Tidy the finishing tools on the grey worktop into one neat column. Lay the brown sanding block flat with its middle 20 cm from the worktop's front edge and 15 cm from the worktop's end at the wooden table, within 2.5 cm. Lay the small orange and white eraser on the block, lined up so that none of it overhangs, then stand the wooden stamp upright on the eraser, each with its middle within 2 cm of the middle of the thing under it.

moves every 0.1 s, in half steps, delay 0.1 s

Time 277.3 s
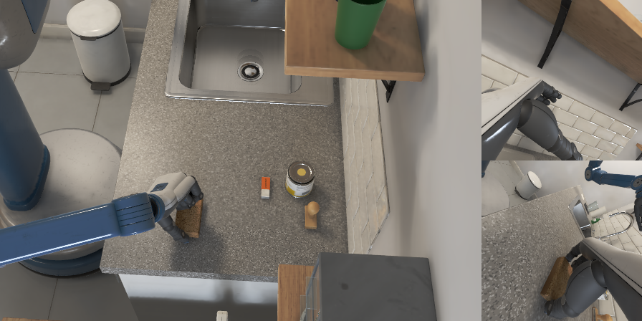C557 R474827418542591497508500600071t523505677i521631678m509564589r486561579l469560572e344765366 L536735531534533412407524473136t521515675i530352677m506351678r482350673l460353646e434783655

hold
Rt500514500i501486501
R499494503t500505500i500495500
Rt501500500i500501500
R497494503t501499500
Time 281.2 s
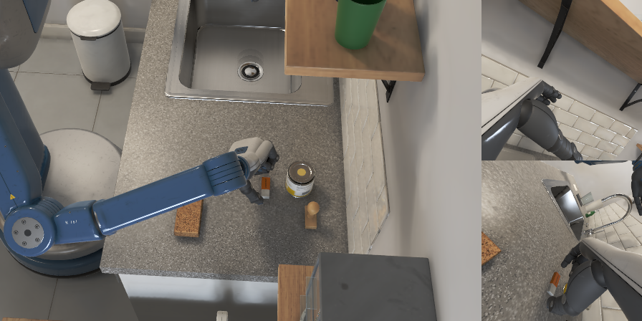C557 R521823440541591498505500600054t521514677i522618678m509562605r486557593l470555584e394786391 L536735531534533412407524473136t521515675i530352677m506351678r482350673l460353646e434783655

Rt500499500i500502500m500500501r500500501l500500501
hold
Rt500498500i500502500
R501502502
R501506502
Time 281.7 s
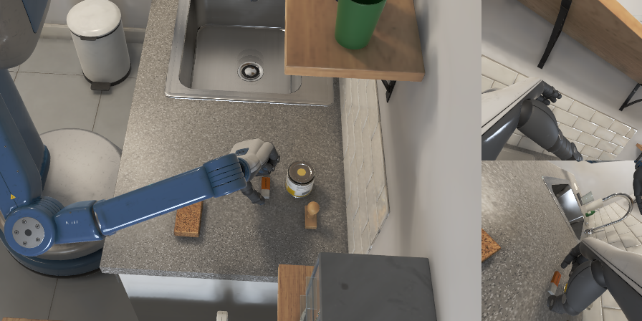C557 R521824440542591498505500600051t521517677i522617678m509562606r486557594l469556585e394787391 L536735531534533412407524473136t521515675i530352677m506351678r482350673l460353646e434783656

R500508500499502498500
R500508500
R499508503
R499508503500502500500
R499510503
